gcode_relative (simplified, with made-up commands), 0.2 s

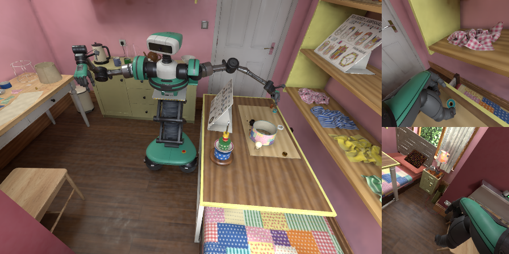R 416 -411 1156, 0 17 -99, 100 10 1, 39, tips 15 10 125, 15 83 126, 6 44 74, -10 40 66, -21 39 59. L 5 935 893, 22 37 -90, 85 -52 -1, 37, tips 15 -11 124, 15 -82 125, 6 -44 74, -10 -40 66, -21 -39 59. Base. Camera 1386 252 1705, -77 -3 -64, -7 100 3

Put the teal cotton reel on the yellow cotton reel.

T1 G91 G1 X0.0 Y0.0 Z0.0 A0.0 B0.0 C0.0 S38.8
T2 G91 G1 X-1.2 Y0.6 Z-12.8 A3.4 B-2.1 C0.0 S34.5
T2 M100 (thumb) 0.0 -1.9 0.0
T2 M100 (index) 0.0 2.2 0.0
